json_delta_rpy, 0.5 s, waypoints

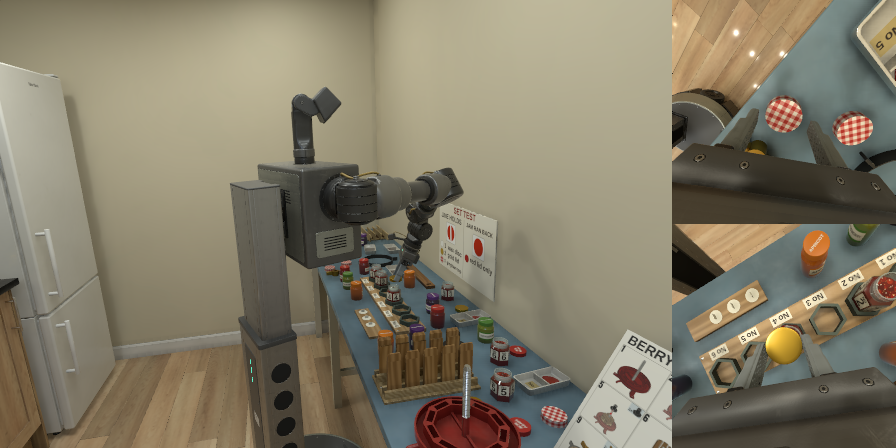R 451 85 133, -36 24 -90, 57 82 -1, 48. L 441 637 42, 0 0 -100, 98 19 0, 68. Base. Camera -448 -1095 692, 46 86 -22, 87 -49 -5

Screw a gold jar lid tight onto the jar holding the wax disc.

{"right": {"position": {"x": -0.2, "y": 9.6, "z": -19.8}, "rotation": {"roll": 0.3, "pitch": -0.3, "yaw": 2.4}, "grip": 0.33}, "left": {"position": {"x": 0.1, "y": -0.8, "z": 0.5}}}
